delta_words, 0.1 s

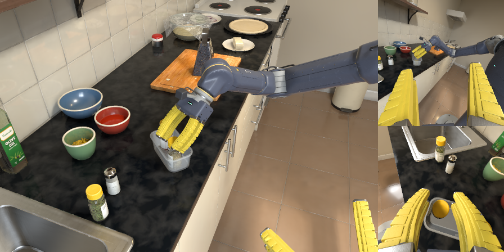R -58 582 689, -58 65 -49, -64 0 77, 52. L 186 402 290, -9 7 99, 93 -36 11, 110. Camera 689, 0 60 80, 100 0 0

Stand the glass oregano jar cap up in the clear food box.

R right 1 up 6 away 1 close 1
